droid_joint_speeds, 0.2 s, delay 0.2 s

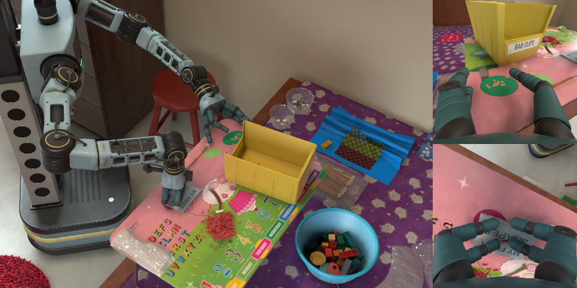R joints 57 99 -64 102 94 -84 -66, 359 -516 731, -3 1 -100, 34 94 0, 14, tips 19 -15 109, 19 15 109, -19 15 109, -19 -15 109. L joints 63 -15 -74 46 -95 20 -119, 560 -302 760, 35 -88 -33, -92 -38 3, 64, tips 19 14 131, 19 -66 131, -19 -66 131, -19 67 131. Torso joints 482. Camera 274 -1676 2259, 12 66 -75, 98 -18 0

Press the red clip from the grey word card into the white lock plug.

[0.00, 0.00, 0.00, 0.00, 0.00, 0.00, 0.00, 0.92, 0.000, 0.029, 0.003, 0.000, -0.023, -0.002, 0.000, -0.020, 0.006, 0.000, 0.023, 0.006, 0.00, 0.00, 0.00, 0.00, 0.00, 0.00, 0.00, 0.43, 0.000, 0.000, 0.000, 0.000, 0.000, 0.000, 0.000, 0.000, 0.000, 0.000, 0.000, 0.000, 0.000]
